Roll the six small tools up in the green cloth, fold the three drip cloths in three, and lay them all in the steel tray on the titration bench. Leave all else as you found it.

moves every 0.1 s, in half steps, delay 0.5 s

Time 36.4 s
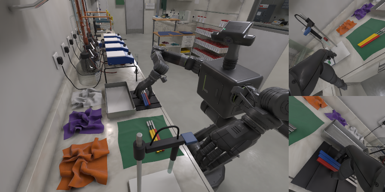C535 R503631428500600500403500474038t515512625i521564626m504566625r488563621l472604602e528585514 L557599310500600500597500526096t515512623i521394624m504394625r487393622l472396602e642591289

Rt500515498l500499501
hold
hold
Rl500501500
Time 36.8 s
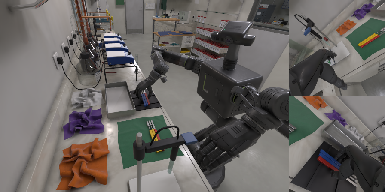C535 R503632428500600500403500474033t516516624i521565626m504564625r487562622l472603603e528585514 L557599310500600500597500526096t515512623i521394624m504394625r487393622l472396602e642591289

hold
hold
Rl500499501
Rl500499501
hold
hold
Rl500499501
Rl500499501
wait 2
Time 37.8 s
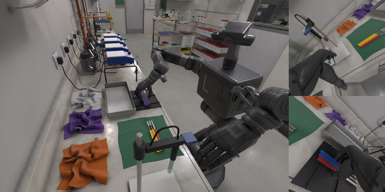C535 R503632428500600500403500474033t515515624i521564625m504563625r487562622l472600605e528585514 L557599310500600500597500526096t515512623i521394624m504394625r487393622l472396602e642591289

Rl500499501
Rl500499501
hold
hold
Rl501498501
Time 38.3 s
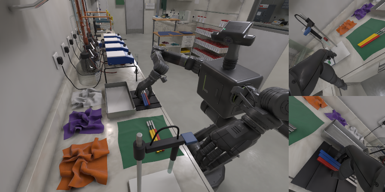C535 R503632428500600500403500474033t515515624i521564625m504563625r487562622l472596606e528585514 L557599310500600500597500526096t515512623i521394624m504394625r487393622l472396602e642591289

hold
Rt499516497
hold
hold
Rt500515498m501497499
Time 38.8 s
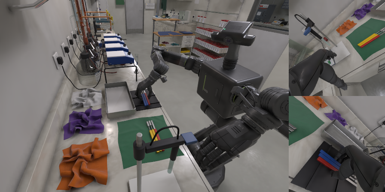C535 R503632428500600500403500474033t515515624i521564625m504563625r487562622l472592608e528585514 L557599310500600500597500526096t515512623i521394624m504394625r487393622l472396602e642591289

hold
hold
Ri499491498
hold
Rt501516498
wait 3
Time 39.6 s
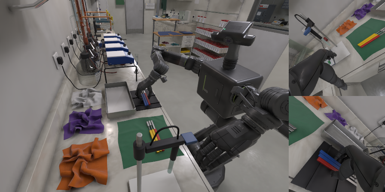C535 R503632428500600500403500474033t515515624i521563625m504563625r487562622l472592608e528585514 L557599310500600500597500526096t515512623i521394624m504394625r487393622l472396602e642591289

hold
hold
hold
hold
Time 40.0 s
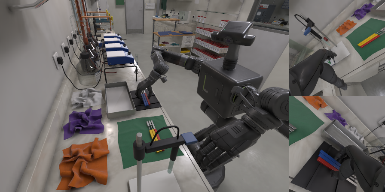C535 R503631428500600500403500474033t515515624i521563626m505563625r487562622l472592608e528585514 L557599310500600500597500526096t515512623i521394624m504394625r487393622l472396602e642591289

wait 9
R500490503
R500482503
R500478503
R503478500
R504478491
R507480480
R511482464i500490497
R517484448
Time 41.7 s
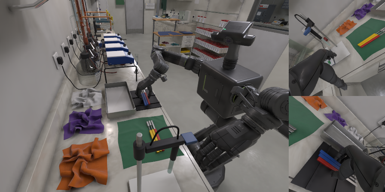C535 R503630428500600500403500474033t515515624i521564626m505563625r487562622l472592608e528584515 L557599310500600500597500526096t515512623i521394624m504394625r487393622l472396602e642591289

R520486441
R521490436500498500500i499490497
R520494431
R516498423
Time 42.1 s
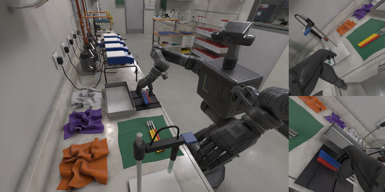C535 R503626426500600500403500474033t515515624i521564626m505563625r487562622l472592608e527582512 L557599310500600500597500526096t515512623i521394624m504394625r487393622l472396602e642591289

R515498410500498500500
R515500400
R514500394499498502500r501498499
R514500394499498502500
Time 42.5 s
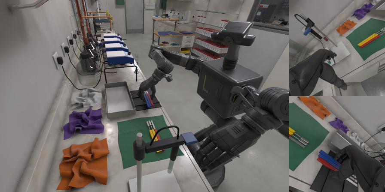C535 R507623413500600501404500473033t515515624i521563626m505563625r487562622l472592608e523579499 L557599310500600500597500526096t515512623i521394624m504394625r487393622l472396602e642591289

R512498398
R509498408497498500500
R508500424r500498500
R507500439500498500500
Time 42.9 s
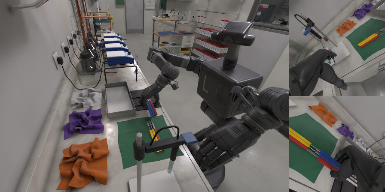C535 R510623393501600501404501472033t515515624i521563626m505563625r487562622l472592608e520577478 L557599310500600500597500526096t515512623i521394624m504394625r487393622l472396602e642591289

R505502455
R504506466r500497499
R503512472
R503514475
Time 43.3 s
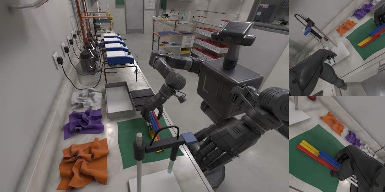C535 R513623372500600501404501471033t515515624i521563626m505563625r488562622l473592608e523577456 L557599310500600500597500526096t515512623i521394624m504394625r487393622l472396602e642591288

R504516478
R503516482499498502500m499497499
R503514490
R503510495m500497499
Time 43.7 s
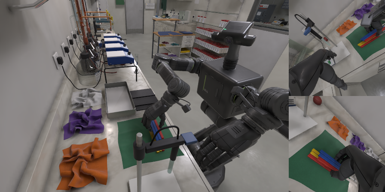C535 R514625358501600501405501470033t515515624i521563626m505563625r488562622l473592608e527578445 L557599310500600500597500526096t515512623i521394624m504394625r487393622l472396602e642591288

R502504497
hold
hold
hold
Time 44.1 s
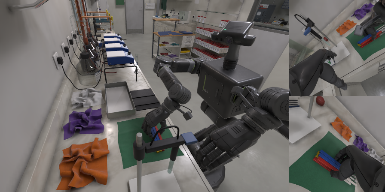C535 R514629353500600501405501470033t515515624i521563626m504563625r488562622l473592608e529580440 L557599310500600500597500526096t515512623i521394624m504394625r487393622l472396602e641591288

hold
hold
R501496506
hold
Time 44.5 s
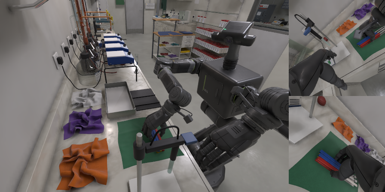C535 R514631352500600501405500469033t515515624i521563626m504563625r488562622l473592608e529581439 L557599310500600500597500526096t515512623i521394624m504394625r487393622l472396602e641591288

hold
R502496501
hold
hold
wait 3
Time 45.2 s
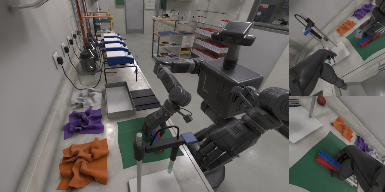C535 R514631352500600501405500469033t515515624i521563626m504563625r488562622l473592608e529581439 L557599310500600500597500526096t515512623i521394624m504394625r487393622l472396602e642591288

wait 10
R502500501
R503502500
R503504500
R503502500
hold
hold
R502498504
hold
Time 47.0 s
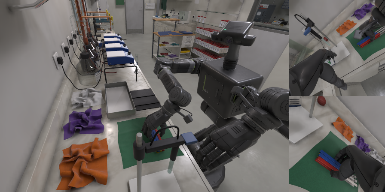C535 R514631352500600501405500469033t515515624i521563626m504563625r488562622l473592608e529581439 L557599310500600500597500526096t515512623i521394624m504394625r487393622l472396602e642591288

Rr500498499
Rt501511499i500493498m500498499
Rt500503500i500498500m500499500r500499500
Rt500499500i500501500m500501500r500501500
Rt500499500i500502500m500502500r500502500l500502499
Rt500499500i500502500m500502500r500503500
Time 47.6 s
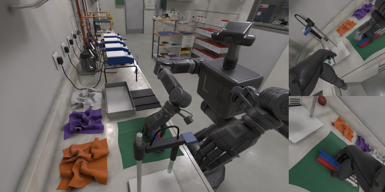C535 R515632351500600501405500469033t515515624i521563626m504563625r488562622l473592608e529582439 L557599310500600500597500526096t515512623i521394624m504394625r487393622l472396602e642591288

Rt500498500i500502500m500503500r500503500l500503499
Rt500495499i500507499m500509500r500508500l500505498
Rt500491499i500517499m500516500r500515500l500508496
Rt500495500i500515500l500506497
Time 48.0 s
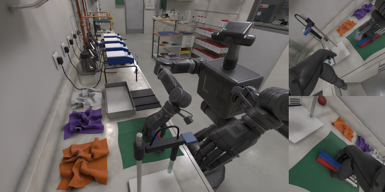C535 R515632351500600501405500469036t515513625i521565626m504564625r488563622l473592608e529582439 L557599310500600500597500526096t515512623i521394624m504394625r487393622l472396602e642591288

Rt500499500i500509500r500511500l500503499
Rt500503500m500503500l499500500
Rt500505500l500498501
Rl500497501
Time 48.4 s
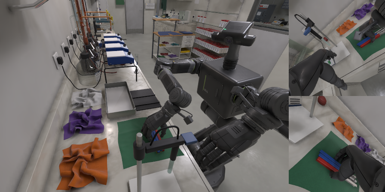C535 R515632351500600501405500469045t515510624i521570626m504571625r488569622l472597606e529582439 L557599310500600500597500526096t515512623i521394624m504394625r487393622l472396602e642591288

Rl500497501
Rl500497501
R500496503l501496502 L500498503t500498501i500502501m500503500r500503500l500502501
R500490503l501495502 L499500504t500492502i500504501m500502500
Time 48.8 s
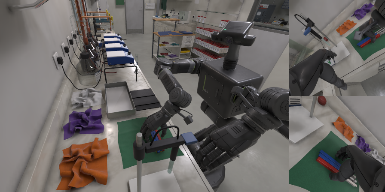C535 R515632351500600501405500469059t515508624i521582625m504582625r488582622l472599605e529582439 L557599310500600500597500526096t515512623i521394624m504394625r487393622l472396602e641591288

R500482503 L498500506t500498501i500502501m500502500
R502476501l500497501 L497502508500502500500t500494501i500503501m500501500r500503500l500502501
R502476501l500498501 L496504509t500486502i500507502m500504500r500505500l500504502
R503478502l500497501 L495506511500502500500t500498500i500503500m500503500r500502500l500499500
R502482504t500503500i500498500m500498500r500498500l500494501 L493508510500504500500t500499499i500502499m500505500r500505500l500502501
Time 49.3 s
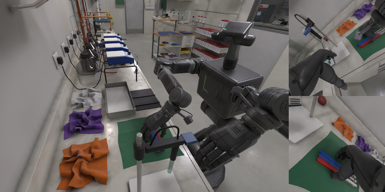C535 R515632351500600501405500469056t515511624i521582625m504582625r488583622l472595607e529582439 L557599310500600500597500526096t515512623i521395624m504394625r488394622l472396603e641591288

R502488511t500507500i500497500l500493500 L492510511i500501499m500505500r500505500l500504502
R504494522t500503500m500498500r500497500l500499500 L492510514500502500500t500498499i500503499m500505500r500505500l501506503
R509494536499498502500t500506500i500496500m500498500r500497500l500496500 L491512516500504500500t500497500i500505500m500505500r500504500l500505502
R512494548499496502500t501516498i500491499m500495500r500495500l500495500 L490512517t500493501m500502500r500505500l500504502
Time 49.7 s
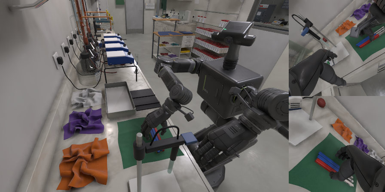C535 R515627351500600501405500469056t515511624i521582625m504582625r488583622l473590609e530579439 L555600311500600501597500525085t515499626i521402627m504398625r488400622l472400605e641591288

R514494557499494502500t500502500i500497500l500496500 L489512519499504502500t501477500i500511501m500507500r500505500l500504502
R517496562500494500500t500508499i500494500m500496500r500496500l500495500 L486516522499504502500t500496500i500505500m500505500r500504500l500505502
R518496564500494500500t499495501i500500501l500499500 L485520528500504500500t499501499i500504500m500505500r500504500l500503501
R517496566499496502500t500503500i500497500r500496500l500495500 L483524534500504500500t499505499i500503499m500505500r500505500l500505501
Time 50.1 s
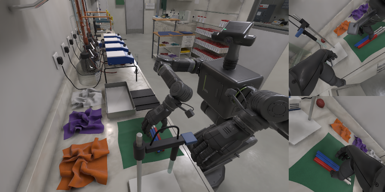C535 R515625354500600500405500469049t515515624i521580625m504580625r488580622l473585609e529578441 L553603314501600501597499522081t515500624i521405625m504404625r488405622l472404606e640591288

R517496562499496502500t501513497i500492498m500496499 L480528538499506502500i500503500m500505500r500505500
R516496556500494500500t500501500i500497499m500496500r500496500 L478530541500506503500t500496500i500505500m500505500r500505500l500505500
R515498545i500499500m500496500l500497500 L479530539500504503500m500505500r500504500
R513498534502496501500t499498501i500501501m500501501r500497500l500497500 L479530539500506503500t500490500i500505500m500502500r500505500l500505500
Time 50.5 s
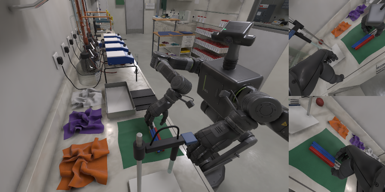C535 R518625366499600500406499465035t515524624i521573625m504575625r488575622l473578610e525577452 L550607318500600500598500519061t516488625i521413626m504410625r488410622l472410609e638591288

R511500523t501511497i500494499m500499499 L480530538500506503500t500498500i500502500m500502500r500502500l500502500e478498499
R510502517499498502500t500498500i500501500m500499500r500498500l500498500 L484528536499504502500t500496500i500505500m500505500r500505500l500505500
R508504516t500504500i500498500m500497500 L487524528498502503500t500498500i500504500r500505500
R510506514500498500500t499495502i500501501m500499501r500498500l500498500 L490524525500504503500t500496500i500505500m500505500r500505500l500504500
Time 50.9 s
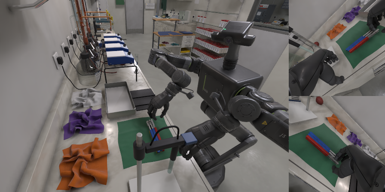C535 R521624379498600499408497462026t516529623i521568624m504571625r488571622l473574609e522576464 L545614326499600500599501515058t515490624i521417625m504416625r488416622l472415609e633591288

R509510511i500501500m500501500 L493522517t500496500i500505500m500505500r500505500l500504500
R507512510499498502500t501506498i500496499m500497499r500498500l500498500 L495520514499502502500t500496500i500505500m500505500r500505500l500505500
R506512512499498502500t500499500i500499500m500497500 L495520514t500496500i500505500m500505500r500505500l500505500
R506512512500498500500t500503499i500499500m500499500r500499500l500498500 L496518512t500496500i500505500m500505500r500505500l500505500
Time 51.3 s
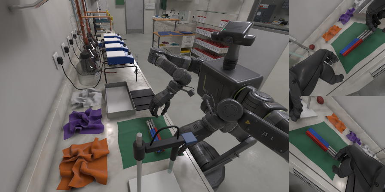C535 R523625383496600498408496460023t516530623i521567625m504570625r488569622l473571609e521576469 L541621333498600500599502512048t515484624i521422625m504421625r488421622l472420609e627591287

R506512509500498500500t501511497i500495499m500498500 L497518510500502503500t500496500i500504500m500505500r500504500l500504500
R505510506t500499501i500499500m500497500r500498500l500498500 L499516509t500496500i500505500m500505500r500505500l500505500
R504506505t500503500i500498500m500498500 L500510507t500496500i500504500m500505500r500504500
R504504505t499493502i500502501 L499506504t500496500
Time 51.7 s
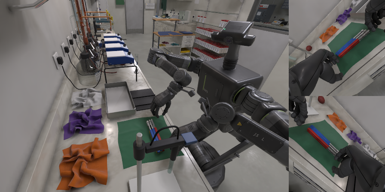C535 R525628386496600498409495459020t516532623i521565625m504568625r488566622l472569610e521577471 L539626336496600500599504510037t515480624i521428625m504427625r488428622l472426609e624592288

R502502504t500503500i500499500m500499500 Lt500496499i500503499l501501500
Rt501512496i500494498m500496499 L500500503t501488497i500507498m500503499
Rt500497501i500500501m500499501 Lt500498500i501500500m500501500
Rm500500501 Lt500497500i500501500m500501500
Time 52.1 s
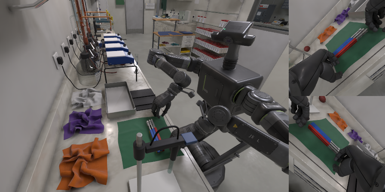C535 R526630387496600498409495458014t516535623i521563624m504565625r488565622l472567610e520578472 L538630338495600500599505509027t515475624i521434626m504433625r488434622l472432609e623594288

Lt499504501i500496501m500499500
Ri500501500
hold
hold
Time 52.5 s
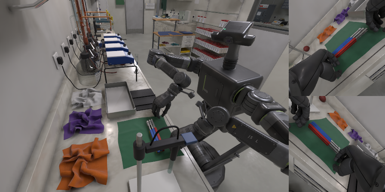C535 R526631387496600498409496458006t516540622i521560624m504563624r488564622l472567610e520579472 L538631338495600500599505509014t516467623i521440624m504437625r488435622l473433609e623594288

hold
R502502501 L502500501
R502506501 L500504503
R500508503 L500506503
R500508503 L500508503
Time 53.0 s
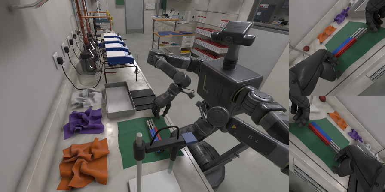C535 R526631387496600498409496458018t515530624i521563626m504564626r488564622l472567610e520579472 L538631338495600500599505509019t515470624i521436625m504436625r488435622l473433609e623594288

R500506503 L500508503
R503504502 L502506501
R503502502
hold
Rt500499500 Lt500501501
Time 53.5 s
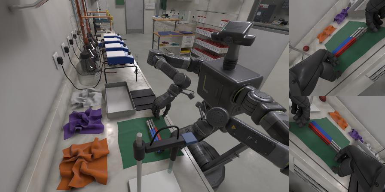C535 R526632387496600498409496458018t515530624i521563626m504564626r488564622l472567610e520579472 L538632338495600500599505509019t515470624i521436625m504436625r488435622l473433609e623594288

hold
Rt500502500i500497500m500497500r500496500l500496500 Lt500499501i500502500m500502500r500503500l500503500
R499500502t500504500i500494500m500494500r500494500l500494500 L499500502t500496500i500504500m500504500r500505500l500505500
R497500500r500494500l500494500 L496500502t500495500i500505500l500505500
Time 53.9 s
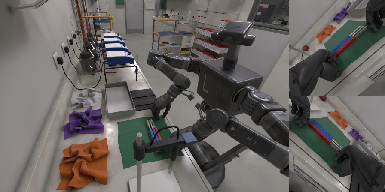C535 R526634387496600498409495458018t515531624i521563626m504564626r488564622l472567610e520580472 L538634338495600500599505509019t515470624i521436625m504436625r488435622l473433609e623595288

Rt500504500i500494500m500494500r500494500l500494500 L496502502t500495500i500505500m500504500r500505500l500505500
R497500500t500504500i500494500m500494500r500494500l500494500 L496502502t500496500i500505500m500504500r500505500l500505500
R496500499t500504500i500494500m500494500r500494499l500494500 L497500500t500495500i500505500m500504500r500505500l500505500
R494500501t500504500i500493499m500494499r500494499l501494500 L497502500t500495500i500505500m500504500r500505500l500505500
Rt500505500i500493499m500494500r500495500l501494500 L496500502t500495500i500505500m500504500r500505500l500505500
R497500500t500505500m500495500r500496500l501495499 L496500502t500495500i500506500m500504501r500505500l500506500
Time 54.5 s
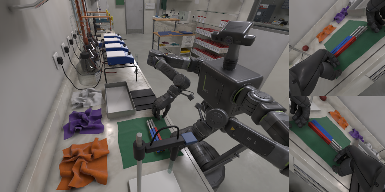C535 R526634387496600498409496458010t515533624i521559626m504559626r488559622l472561610e520580472 L537634338495600500599505509012t515466624i521440625m504439625r488440622l473438609e623595288

Rt500506500r500497500 Lt500494500i500506499m500504500r500505500l500506500
R499502502t500508499 Lt500494499i500506498m500505500r500504500
Rt500508499m500498499 Lt500493499m500506500
Rt501512496i499495498m500496498 Lt500489496i499507498m500502499
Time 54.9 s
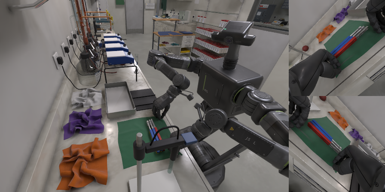C535 R525634387496600498409496458000t515538624i521552626m504552626r488552621l472554610e520580472 L537634338495600500599505509002t515462625i521445626m504444625r488446622l472444609e622595288

Rt503528487i498486494m501491495 Lt503472488i498516494m500506496
Rt506541475i497479488m502487492 Lt505455476i496525488m501511493
Rt508543472i497476486m502488492 Lt507453472i498528485m501514492
Rt508540474i496477487 Lt508456473
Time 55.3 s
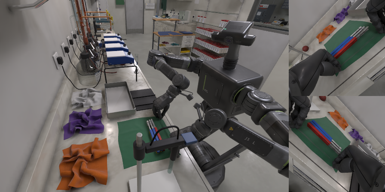C535 R525634387496600498409496458000t515539626i521547625m504548626r488547622l473549609e520580472 L536634338495600500599505509000t515459626i522448626m504449626r488452622l472451610e622595288

Rt508537476 L500498503t509461475m502511494
hold
Li496525486
hold
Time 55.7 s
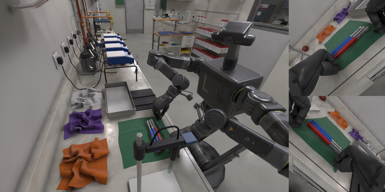C535 R524634387496600498409496458000t513545624i521547625m504547625r488547622l473549609e520580472 L536634338495600500599505509000t513455625i518448626m503450626r488453622l472451609e622595288

hold
R499496502 L500496503
R499492502 L500490503
R499486502 L499486502
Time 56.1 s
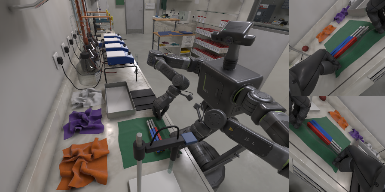C535 R524634387496600498409496458000t513548622i522546624m503547625r488547622l473549609e520580472 L536634338495600500599505509000t514449623i522451625m505451625r488453622l472451609e622595288

R499484502 L499484502
R499486502 L499486502
R499488502 L499488502
R499492502t502495502i499504501m501503500r500504500l500504500 Lt501507501i499499500m499499500r500496500l500496500
hold
Lt501502500i498502499m499500500r500497500
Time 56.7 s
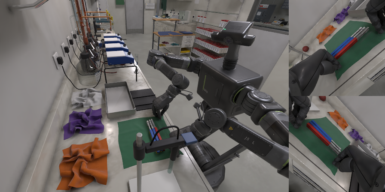C535 R524633386496600498409496458000t513548622i522546624m503548625r488547622l473549609e520580472 L536633338495600500599505509000t514449623i522451625m505451625r488453622l472451609e621595288

Rt504515493i499491496m501496498 Lt503485493i498512495m500504497
Rt503517492i500490496 Lt503484492m500504498
Rt503511494i500493497m500497498 Lt502493496i499508497m499502499
Rt501502498i500497499m500498499 Lt501499498i499504499m499501500
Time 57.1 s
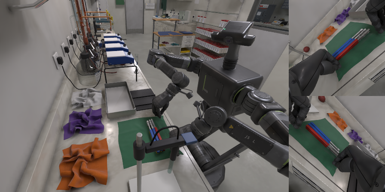C535 R523631386496600498409496458000t513547623i522548625m503548625r488548621l473550609e520579473 L535631338495600500599505509000t514450623i522450626m505451625r488452622l472451609e621594288

Rt501498500i499500500m499500500 Lt500505500i500501500m499499501
Li500501500
Rt501500500 Lt500502500
hold
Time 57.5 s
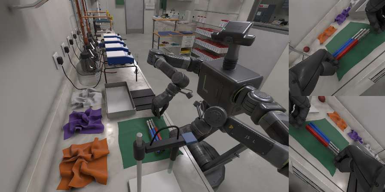C535 R523631386496600498409496458000t513548622i523550625m504551626r488551622l473553609e520579473 L535631338495600500599505509000t514450622i522449626m504450625r488449622l472447609e621594288

Lt500501500
Rt501500500i501500500 Lt500502500i501499500l500499500
Rt500496500i501503500m500503500r500503500l499503501 L502498501500498500500t500506501i501496501m499495501r500497500l500497500
R501500506500502500500t500491501i501507501m500506501r500506500l500506501 L503498500500496500500t500510501i502493501m499493501r500495500l500495500
R501500506500504500500t500488501i501511501m499509501r500509500l500508500 L501498498t500513502i501486503m499489502r500492500l500495499
